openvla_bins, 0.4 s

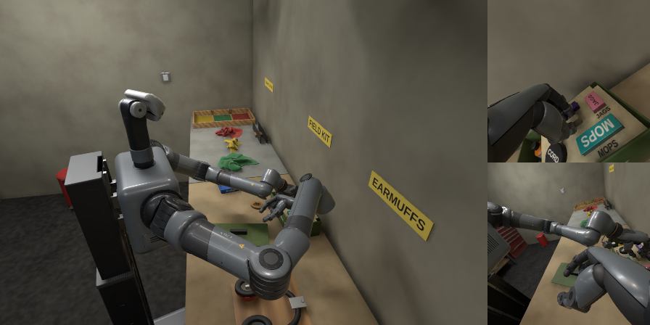R 79 192 987, -77 61 16, -9 -36 93, 18, tips 17 23 124, 26 70 125, 6 44 75, -13 41 67. L 255 211 1281, 18 84 50, -96 27 -11, 6, tips 17 -36 123, 25 -59 124, 6 -59 124, -13 -42 57. Base. Camera 1709, -1 -88 -48

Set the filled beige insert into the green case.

128 128 128 128 128 128 47 128 128 128 128 128 128 128 128 128 128 128 128 132 135 130 124 119 145 0 128 128 128 128 128 128 128 128 128 128 128 128 128 128 128
